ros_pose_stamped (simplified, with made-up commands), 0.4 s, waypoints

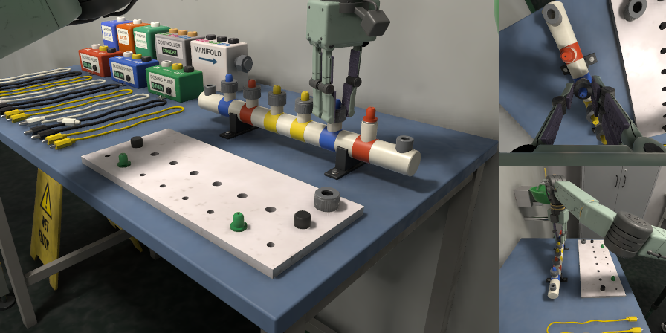R 782 -220 894, 0 0 -100, -94 35 0, 29. Base. Camera 252 -593 1099, 62 66 -43, 72 -69 -2
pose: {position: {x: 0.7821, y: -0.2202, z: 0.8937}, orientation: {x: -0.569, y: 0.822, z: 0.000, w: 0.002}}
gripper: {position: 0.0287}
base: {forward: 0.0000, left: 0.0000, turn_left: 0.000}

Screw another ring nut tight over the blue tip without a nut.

pose: {position: {x: 0.7817, y: -0.2202, z: 0.8946}, orientation: {x: -0.216, y: 0.976, z: -0.001, w: 0.002}}
gripper: {position: 0.0153}
base: {forward: -0.0001, left: 0.0002, turn_left: 0.000}
